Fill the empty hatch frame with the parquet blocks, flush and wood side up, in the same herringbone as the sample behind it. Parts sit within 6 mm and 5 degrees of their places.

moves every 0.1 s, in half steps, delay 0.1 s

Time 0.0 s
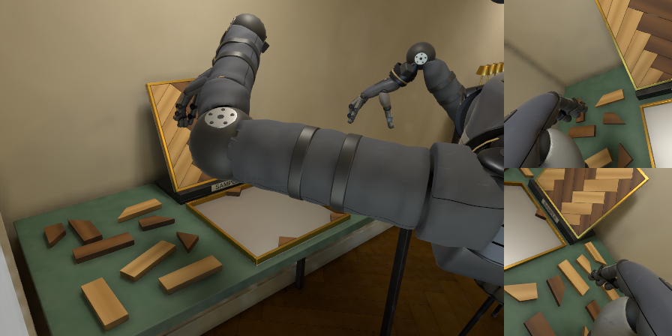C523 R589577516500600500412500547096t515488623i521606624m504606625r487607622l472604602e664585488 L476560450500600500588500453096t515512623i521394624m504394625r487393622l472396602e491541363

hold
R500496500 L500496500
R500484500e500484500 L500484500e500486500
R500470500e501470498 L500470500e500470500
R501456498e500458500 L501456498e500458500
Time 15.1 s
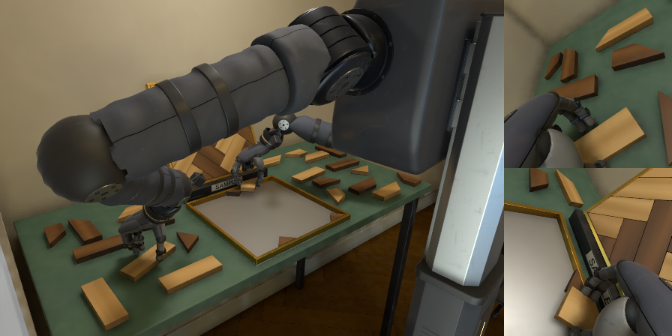C523 R498626512500600500401500513039t515519624i524574625m506574625r490542556l478542551e599590494 L441629424500600500586500450044t515482625i524423625m506423625r490460565l479461559e454539343

Rt500511498i500495499m499495498 Lt500493499i500500499m500501499r500500499l500500499
R499500501t500504500i500498500m500498500 Lt501487497i499503499m500503498r500500497l500500497
Rt500499500i500501500m500501500 Lt501485497i499506499m500506498
Rt500498500i500502500m500502500 L500496500t501486497i499508499m500508498r500500497l501500497
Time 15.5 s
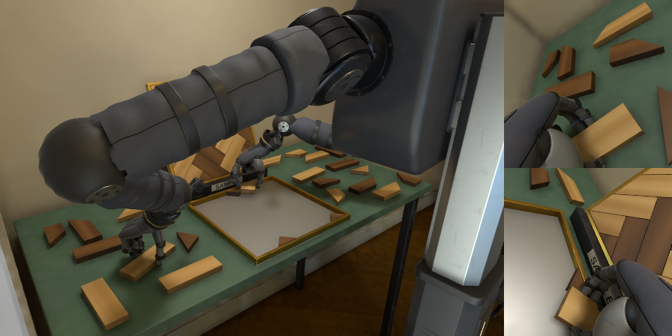C523 R498627512500600500401500513040t515519624i524574625m506574625r490542556l478542551e599590494 L441631424500600500587500450040t515480624i524424625m506425625r490460565l479461558e454540344

Rt500497500i500503500m500503500 L501488501r500500497
R500494500t500496500i500504500m500504500 L501474501r500500497l501499498
R503484500m500504500r500499502l500499502 L503464503r500500497l500500498
R514472508500504500500r500498506l500499503 L510458512
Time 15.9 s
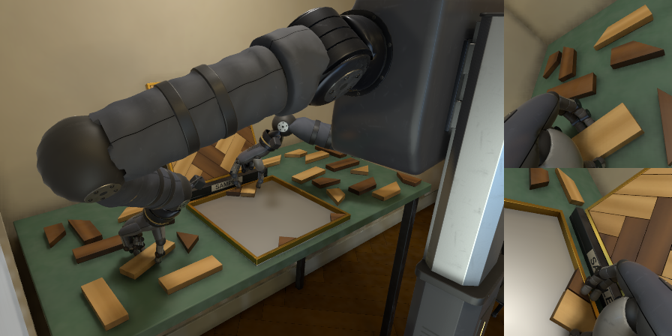C523 R498627512500600500401500513047t515515624i524577625m506577625r490542556l478542551e599590494 L441629424500600500586500450039t516479624i524425625m506425625r490460561l479460555e454538343

R533464520500508500500l501497504 L525456532r500499497l500500498
R563462544500516500500l501499505 L551456563
R586466566500522500500r500500502e565494509 L572460591
R592480580500526500500r500500502l500500503 L582474603r499499499l500499499
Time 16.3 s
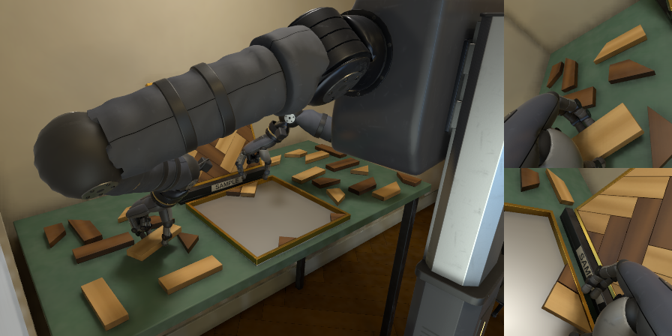C523 R505620516500600500402500519051t515513624i524579625m506580625r490540562l479539556e605589496 L447620431500600500587500450039t516479624i524425625m506425625r490459558l479460553e453539346

R587494586499526499500i500501500r500500502 L583492604e492572612
R579500594499526499500r500500502 L584500604e501570623
R572500599500526500500r500500502l500500501 L582500603r500499499l500499499e512566625
R565500603501526499500 L582500603500496500500e526562628
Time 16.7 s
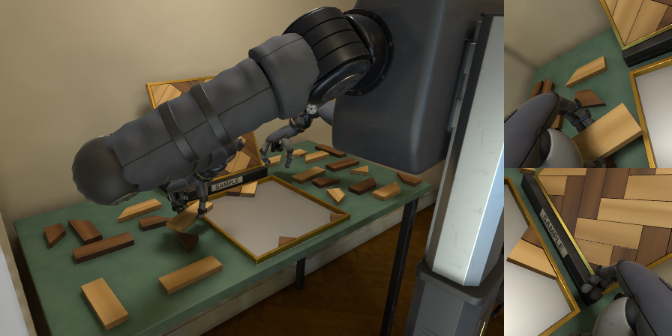C523 R524617534500600500407500537052t515513624i524580625m506580625r490540565l479539559e618587498 L464617453500600500586500450039t516479624i524425625m506425625r490459557l478459552e451554368

R560502607501526499500 L583500601500490500500e539556631
R553500611500526500500 L582498603500482500500e554550637
R546502613500526500500 L582500603500476500500e569544637
R539506617500526500500 L583500604500472500500e582536635
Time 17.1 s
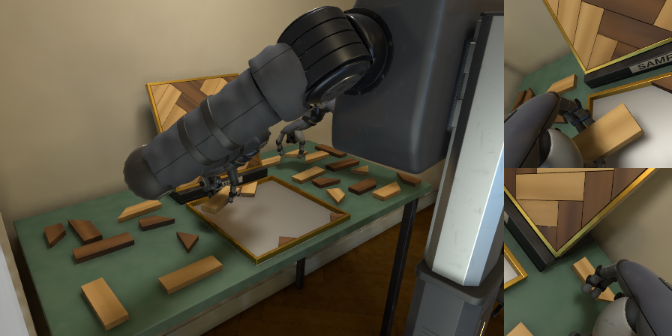C523 R537617557500600500416500555052t515513624i524580625m506580625r490540566l478539560e623583503 L482617474500600500590500456039t516479624i524425625m506425625r490458556l478458551e459566396

R534514616501526499500 L583500604500472500500e592524628
R530526618503526500500 L583514601500472500500e604516618
R524534612503524500500 L580528596501474501500e609506603
R516534586501518499500 L562532571503480500500e584494577
